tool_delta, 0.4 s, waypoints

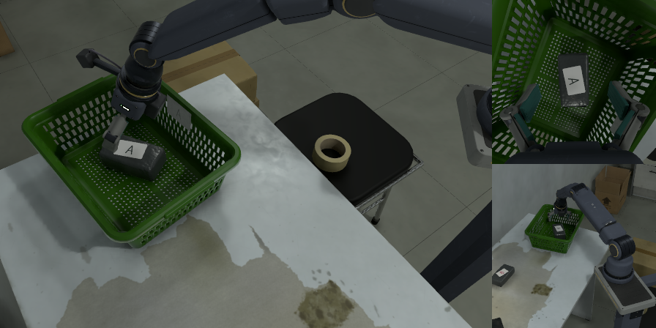R -198 591 520, -36 93 13, 34 0 94, 96. Camera 705, 4 80 60, 100 -5 0

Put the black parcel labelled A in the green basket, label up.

R492508430501501500500
